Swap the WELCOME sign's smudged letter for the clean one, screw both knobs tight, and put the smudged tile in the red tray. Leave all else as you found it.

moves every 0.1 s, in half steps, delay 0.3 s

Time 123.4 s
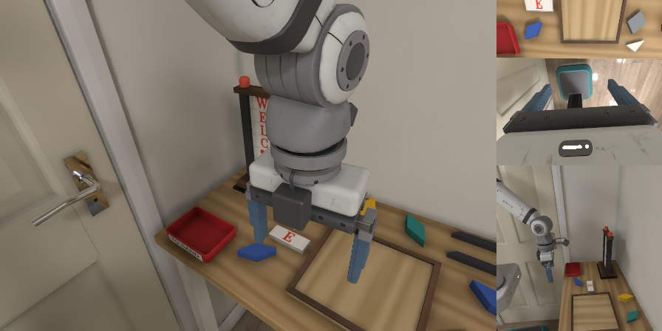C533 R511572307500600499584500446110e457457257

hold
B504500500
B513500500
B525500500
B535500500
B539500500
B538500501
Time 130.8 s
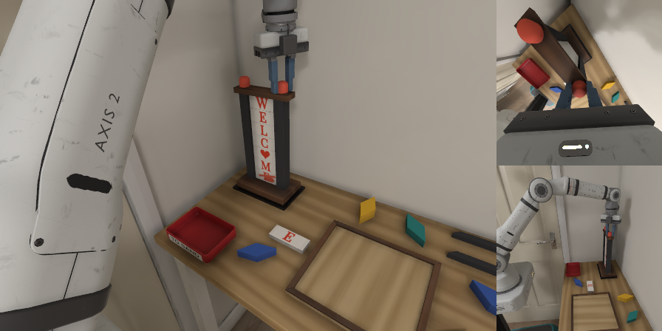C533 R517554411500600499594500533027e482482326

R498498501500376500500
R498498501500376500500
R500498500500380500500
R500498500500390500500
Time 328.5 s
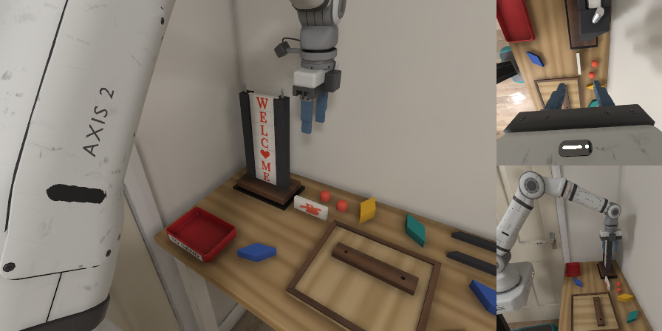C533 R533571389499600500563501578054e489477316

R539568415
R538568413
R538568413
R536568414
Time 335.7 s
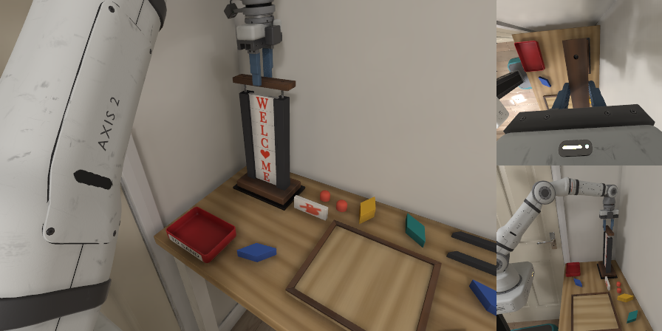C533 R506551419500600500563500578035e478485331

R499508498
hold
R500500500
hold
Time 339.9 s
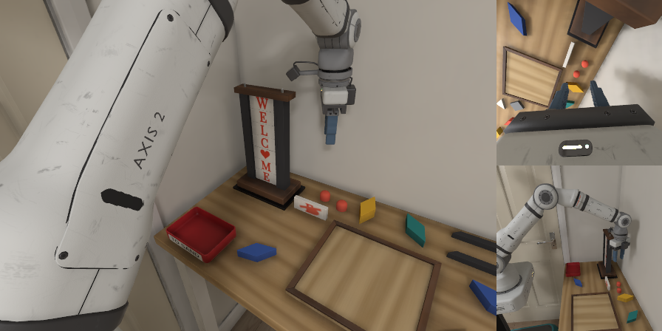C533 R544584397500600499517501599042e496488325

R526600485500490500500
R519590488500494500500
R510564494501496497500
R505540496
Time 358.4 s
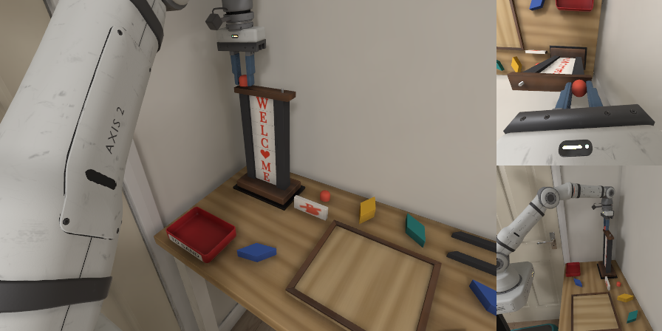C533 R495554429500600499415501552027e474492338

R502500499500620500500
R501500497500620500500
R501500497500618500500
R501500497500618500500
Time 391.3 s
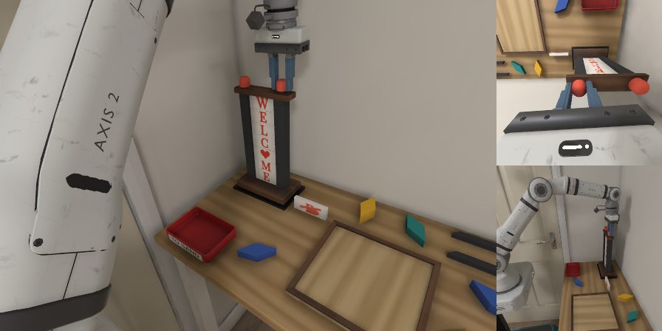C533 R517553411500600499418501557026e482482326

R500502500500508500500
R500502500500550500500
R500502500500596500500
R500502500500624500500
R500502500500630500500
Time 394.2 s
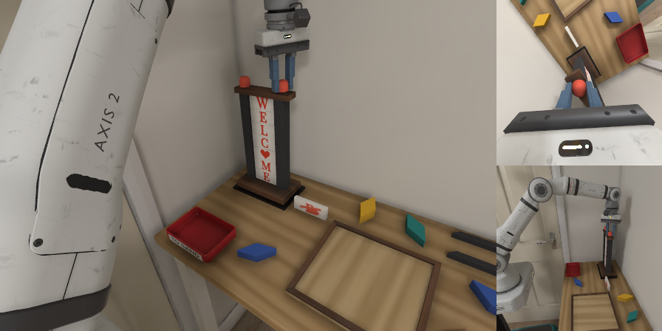C533 R517554411500600499405499470026e482482326

R500502500500526500509
hold
hold
hold
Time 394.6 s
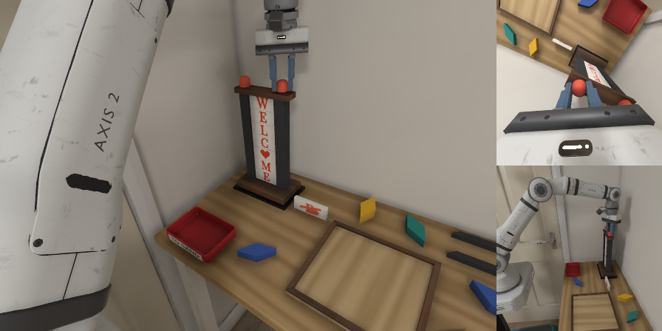C533 R517554411500600500401500513026e482482326

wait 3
R500498500500452500500
R500496500500402500500
R500498500500374500500
R499498498500372500500
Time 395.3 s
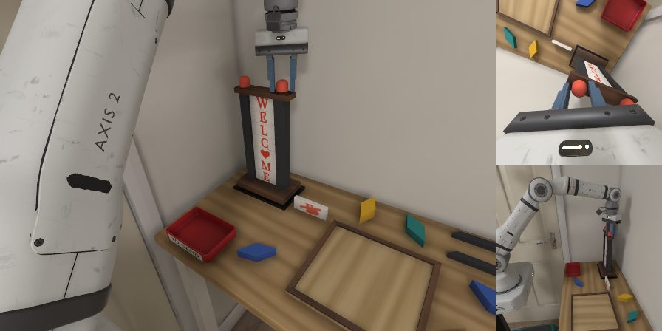C533 R517554411500600499402500517035e482482326

R499500498500370500500
R500498500500370500500
R500500500500372500500
R500500500500372500500
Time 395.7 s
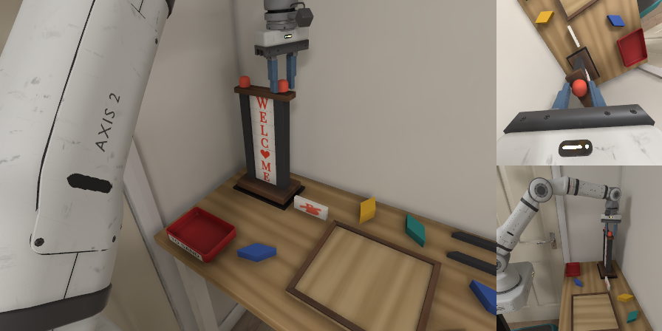C533 R517554411500600499417500444035e482482326

R499500498500372500500
R500498500500372500500
R500500500500372500500
R500500500500372500500
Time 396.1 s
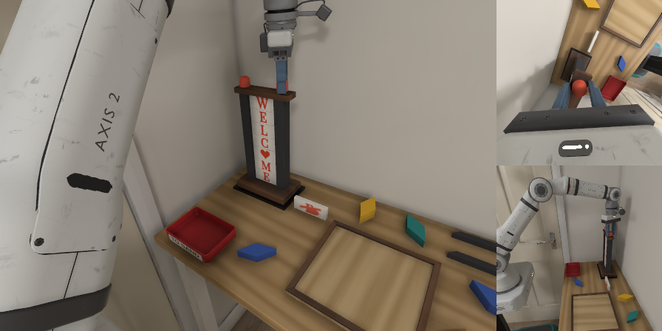C533 R517554411500600499492499400035e482482326

R499500498500372500500
R500498500500370500500
R500500500500370500500
R500500500500372500500
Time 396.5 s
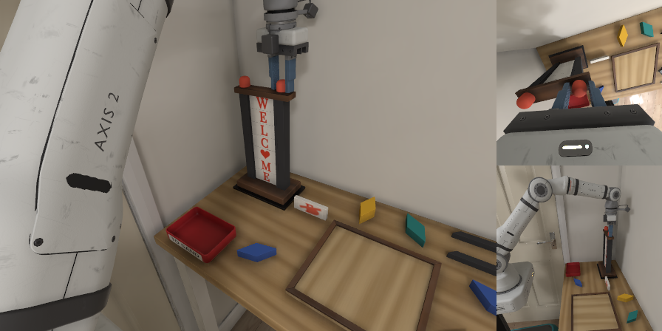C533 R517554411501600499565499424035e482482326

R499500498500372500500
R500498500500372500500
R500500500500372500500
R500500500500372500500
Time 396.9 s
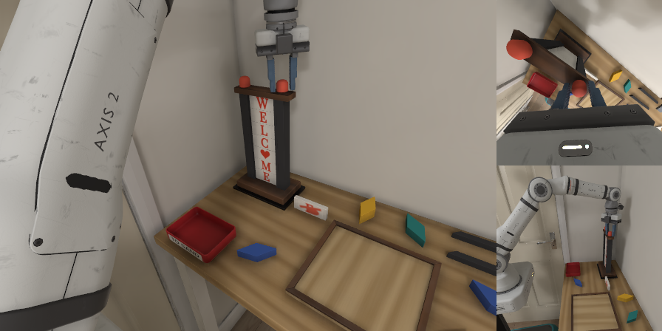C533 R517554411500600500599500515035e482482326

R499500498500370500500
R500498500500370500500
R500500500500372500500
R500500500500372500500
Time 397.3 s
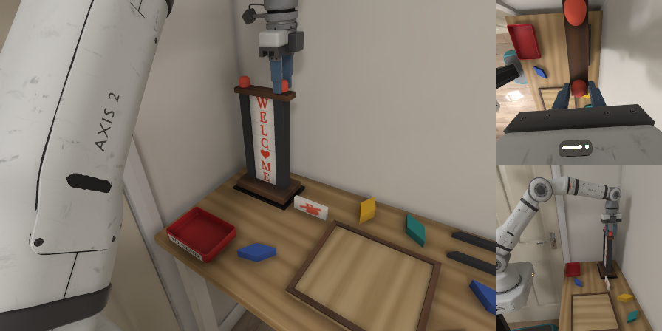C533 R517554411500600500559500581035e482482326

R499500498500372500500
R500498500502380499465
R500498500502422499500
R500498500500468500500
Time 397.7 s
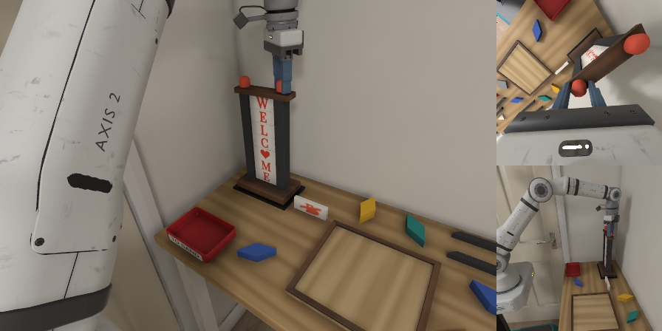C533 R517554411500600499463501593035e482482326

hold
hold
R500500500500500500500
hold
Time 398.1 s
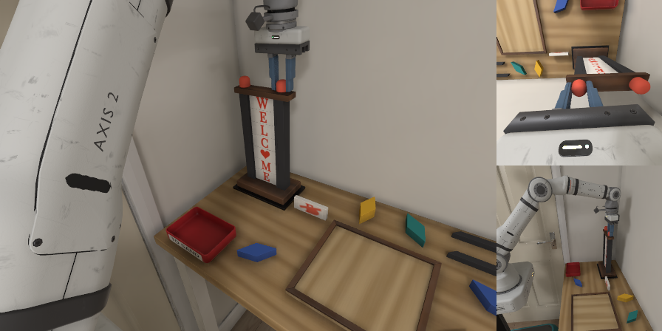C533 R517554411500600500418501558027e482482326

hold
R500500500500550500500
R500500500500600500500
R500500500500626500500
R500500500500628500500
R500500500500628500500
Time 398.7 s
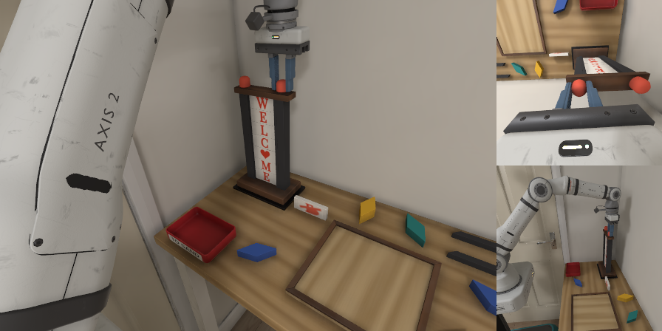C533 R517554411500600499419501559027e482482326

R500500500500628500500
R500500500500628500500
R500500500500630500500
R500500500500630500500
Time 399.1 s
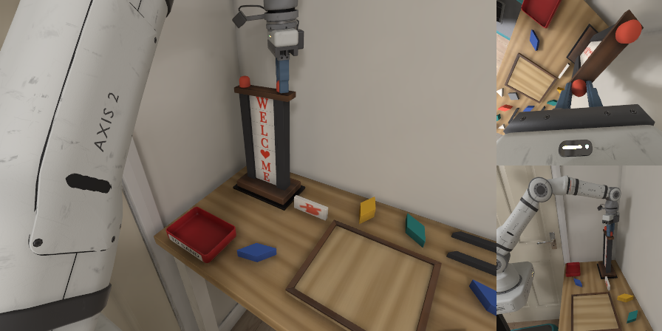C533 R517554411500600500504500600027e482482326

R500500500500628500500
R500500500500628500500
R500500500500628500500
R500500500500628500500
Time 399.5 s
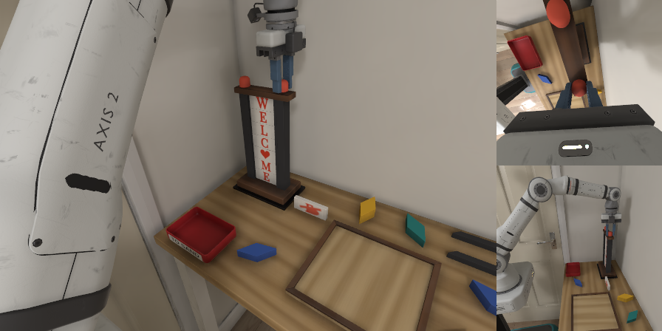C533 R517554411500600500581500559027e482482326

R500500500500628500500
R500500500500630500500
R500500500500630500500
R500500500500628500500
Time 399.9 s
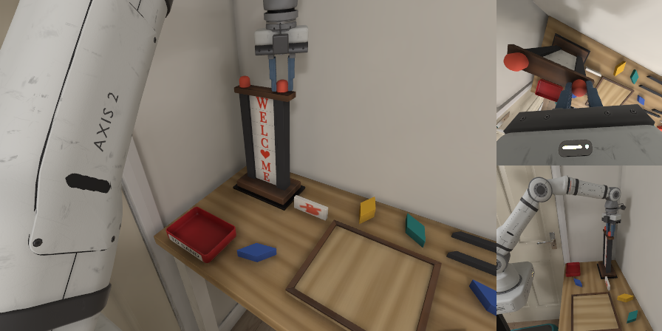C533 R517554411501600499596499474027e482482326

R500500500500628500500
R500500500500628500500
R500500500500628500500
R500500500500628500500
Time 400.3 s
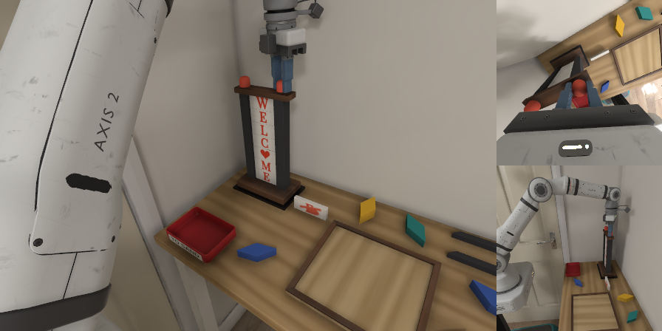C533 R517554411500600499539499408027e482482326

R500500500500630500500
R500500500500630500500
R500500500500626500500
R500500500500614500500
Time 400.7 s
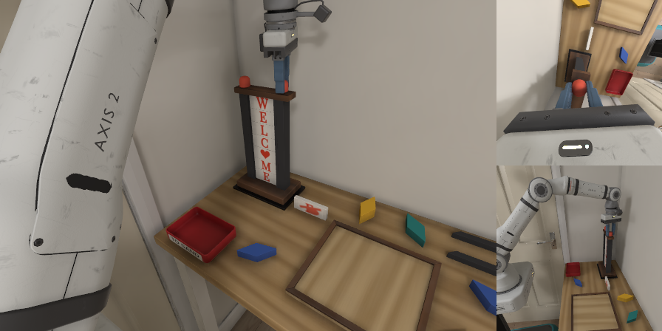C533 R517554411500600499453499412027e482482326

R500500500500596500500
R500500500500572500500
R500500500500550500510
R500500500500526500508
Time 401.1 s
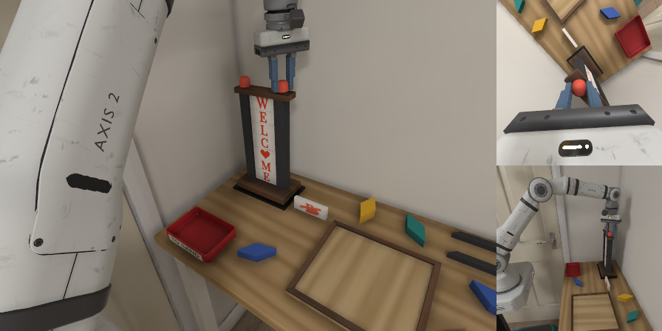C533 R517554411500600499402500479027e482482326

R500500500500510500500
hold
hold
hold
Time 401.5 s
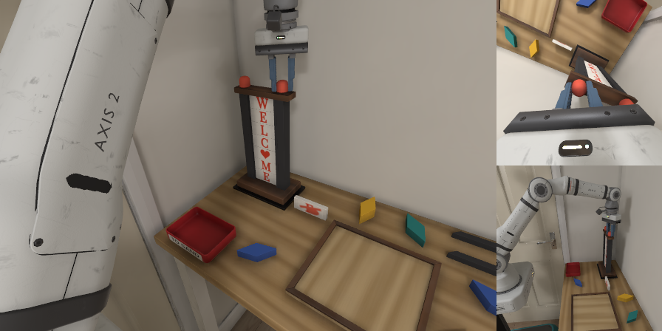C533 R517554411500600499402500517027e482482326

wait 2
R499500498500454500500
R499500498500406500500
R500498500500382500500
R500498500500382500500
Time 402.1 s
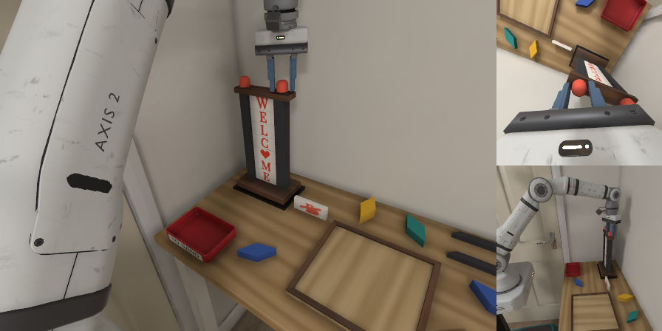C533 R517554411500600499402500518035e482482326

R500500500500380500500
R499500498500380500500
R500500500500380500500
R500500500500382500500
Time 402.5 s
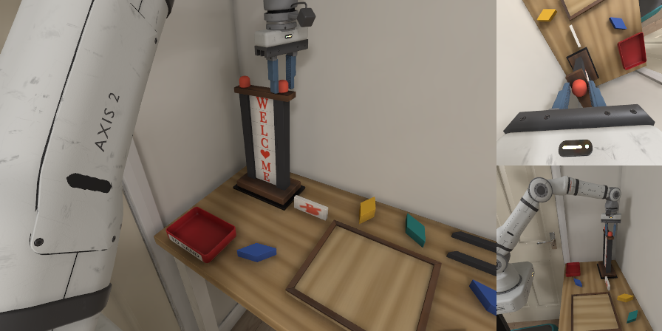C533 R517554411500600499420500440035e482482326

R500500500500382500500
R500498500500380500500
R500498500500380500500
R500500500500380500500
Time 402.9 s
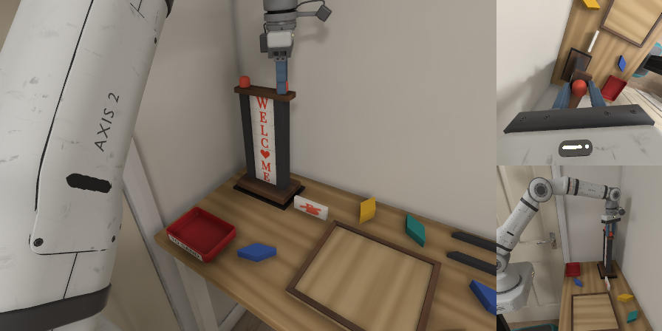C533 R517554411501600499491499400035e482482326

R499500498500380500500
R499500498500382500500
R500498500500382500500
R500500500500380500500
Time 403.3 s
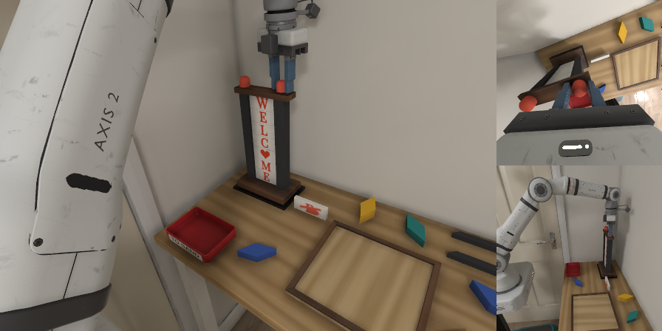C533 R517554411501600500568499427035e482482326

R500500500500380500500
R499500498500380500500
R500500500500382500500
R500500500500382500500
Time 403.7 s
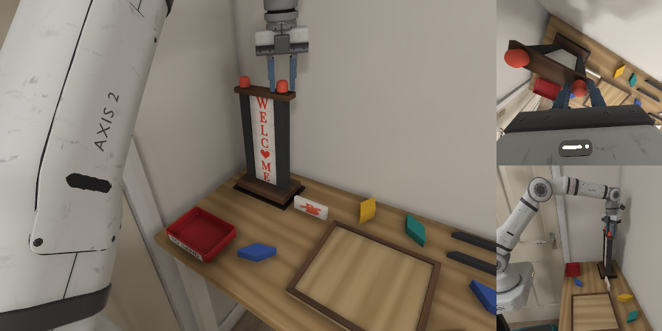C533 R517554411500600500600500501035e482482326

R500500500500380500500
R500498500500380500500
R500498500500380500500
R500498500500382500500
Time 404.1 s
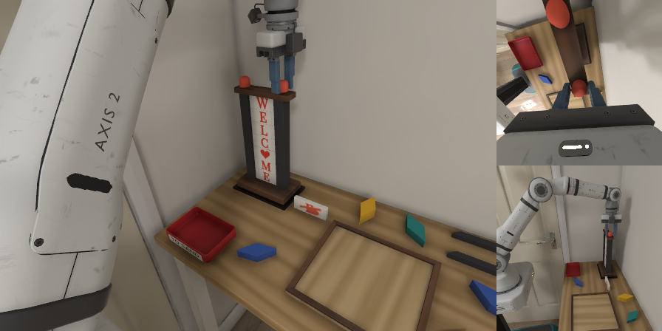C533 R517554411500600499574500567035e482482326

R499500498502380499500
R499500498502380499500
R499500498500380500500
R500500500500390500465
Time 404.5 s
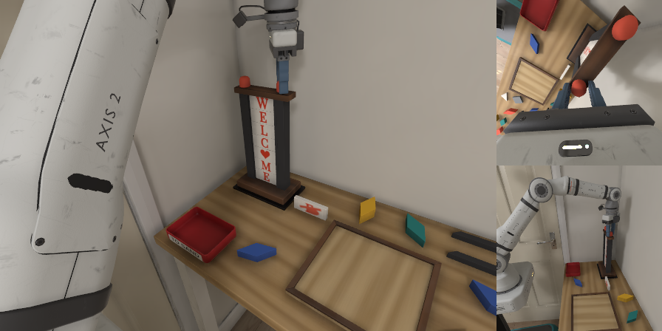C533 R517554411500600499489501599035e482482326

R501500502500428500500
R500498500500470500500
hold
hold
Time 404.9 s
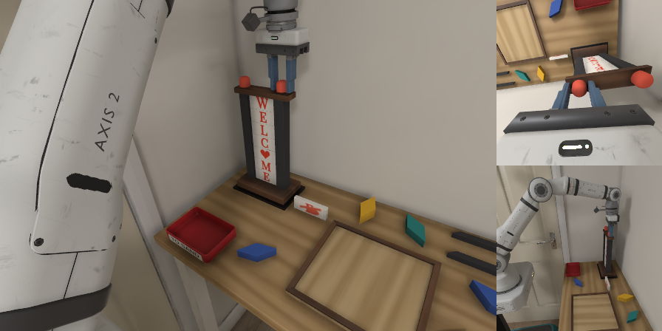C533 R517554411500600499426501568035e482482326

hold
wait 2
R499500498500550500500
R499500498500600500500
R499500498500626500500
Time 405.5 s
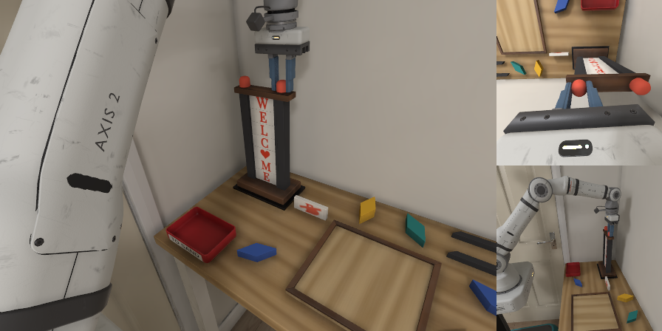C533 R517554411500600499418501557027e482482326

R499500498500628500500
R498500501500628500500
R498500501500628500500
R498500501500628500500
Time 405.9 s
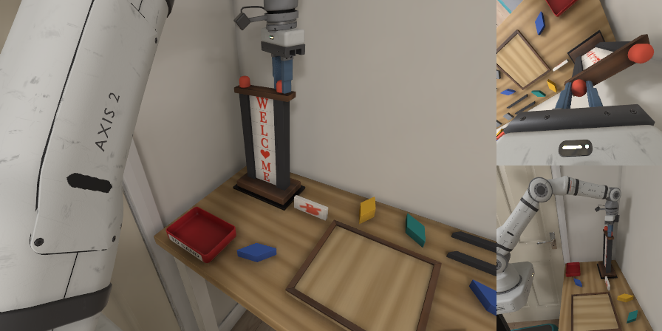C533 R517554411500600499471501596027e482482326

R498500501500630500500
R498500501500630500500
R498500501500628500500
R498500501500628500500
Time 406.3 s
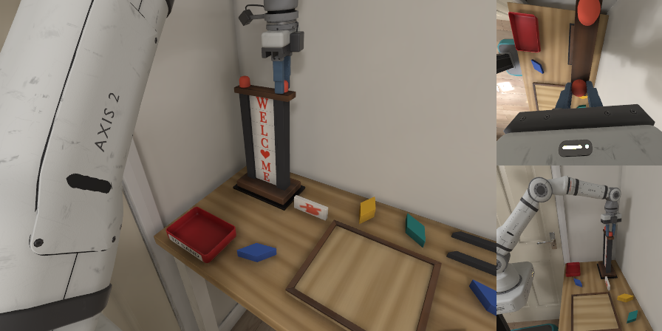C533 R517554411500600500556500583027e482482326

R500500500500628500500
R500500500500628500500
R500500500500628500500
R500500500500630500500
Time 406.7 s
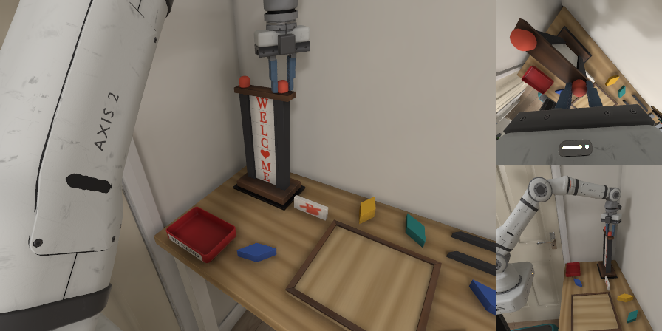C533 R517554411500600500598500518027e482482326

R500500500500630500500
R500500500500628500500
R500500500500628500500
R500500500500628500500
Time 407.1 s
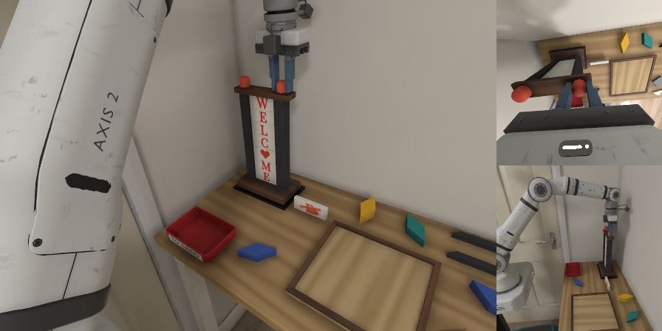C533 R517554411501600500567499426027e482482326

R500500500500628500500
R500500500500628500500
R500500500500630500500
R500500500500630500500
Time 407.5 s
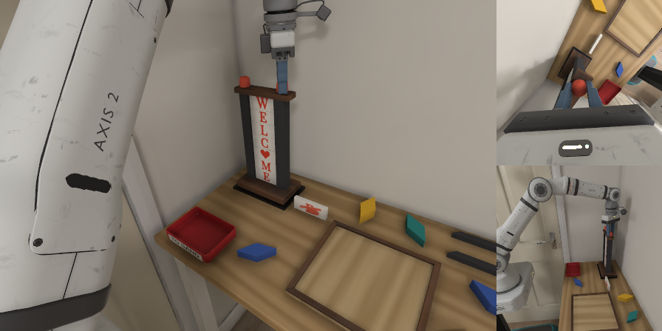C533 R517554411501600499484499401027e482482326

R500500500500626500500
R500500500500612500500
R500500500500596500500
R499500498500572500500
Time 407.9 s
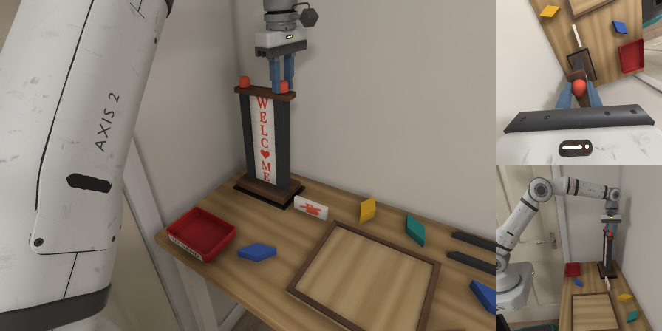C533 R517554411500600499413500451027e482482326

R499500498500550500510
R499498498500526500508
R499498498500510500500
R500498500
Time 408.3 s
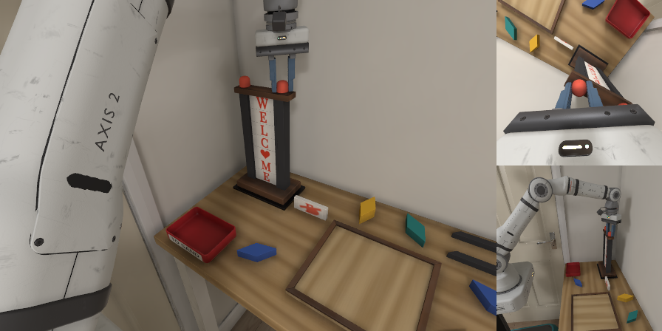C533 R517554411500600499401500510027e482482326

hold
hold
R500500500
hold
hold
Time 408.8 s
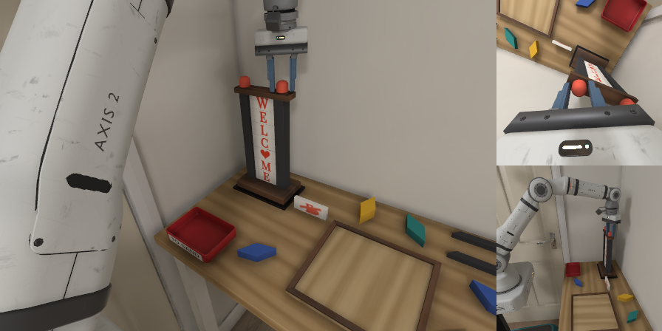C533 R517554411500600499402500518035e482482326

R500500500500450500500
R500500500500400500500
R500500500500374500500
R500498500500372500500
R499498498500372500500
R497498499500372500500
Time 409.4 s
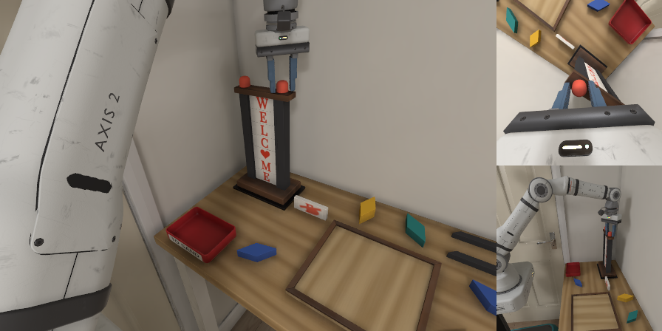C533 R517554411500600499401500485035e482482326

R498500501500372500500
R500500500500370500500
R502500499500370500500
R500500500500372500500
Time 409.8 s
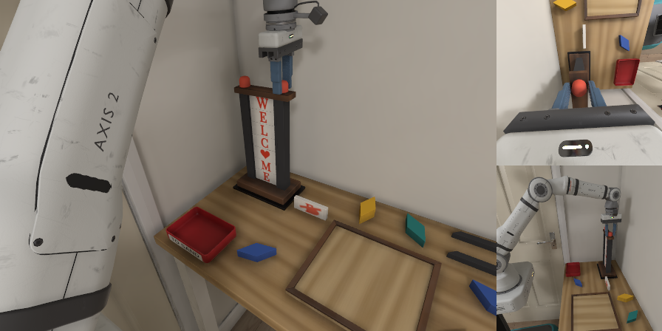C533 R517554411501600499450500414035e482482326

R500500500498372501500
R500500500498372501500
R500500500500372500500
R499498498500372500500
